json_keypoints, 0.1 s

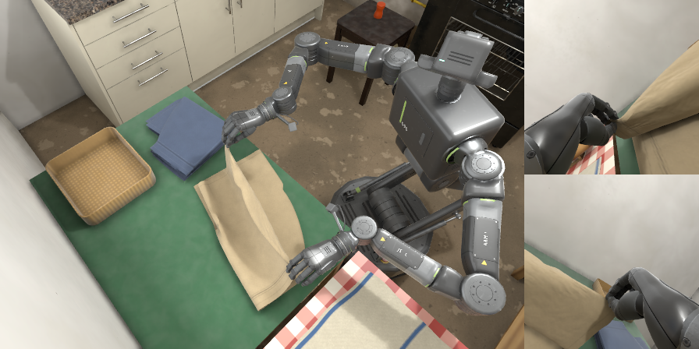R 671 -161 952, 66 13 -74, 73 14 67, 0, tips 13 52 119, 19 57 125, 3 57 126, -12 52 122, -28 54 109. L 617 277 887, 65 13 -75, -73 -14 -67, 0, tips 16 -50 121, 25 -58 126, 4 -57 125, -12 -51 122, -27 -53 109. Base. Camera 794 533 1871, -17 -51 -85, -95 32 0
{"right": {"points": [592.3, -175.8, 1041.0, 663.6, -162.0, 944.9, 678.2, -159.2, 958.3], "thumb": [13.4, 51.8, 119.4], "index": [19.1, 56.5, 124.6], "middle": [3.1, 57.2, 125.6], "ring": [-12.3, 51.9, 121.9], "little": [-27.6, 53.8, 109.2]}, "left": {"points": [538.6, 260.8, 976.4, 609.5, 275.4, 880.1, 624.1, 278.2, 893.4], "thumb": [15.8, -49.6, 120.7], "index": [25.4, -58.2, 125.6], "middle": [4.1, -56.8, 125.2], "ring": [-12.5, -51.2, 121.6], "little": [-27.5, -52.9, 109.4]}, "base": [0.0, 0.0, 0.000]}

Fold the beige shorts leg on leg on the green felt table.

{"right": {"points": [566.9, -183.1, 1016.2, 639.0, -168.9, 920.8, 653.5, -166.1, 934.3], "thumb": [19.1, 72.3, 107.4], "index": [19.5, 39.5, 117.1], "middle": [4.3, 46.5, 120.5], "little": [-27.5, 54.3, 109.2]}, "left": {"points": [525.1, 256.8, 964.8, 597.7, 271.5, 870.0, 612.1, 274.4, 883.5], "thumb": [19.4, -73.0, 107.4], "index": [19.9, -37.7, 116.5], "middle": [4.0, -48.0, 120.5], "little": [-27.4, -52.9, 109.4]}, "base": [0.3, -0.1, 0.000]}
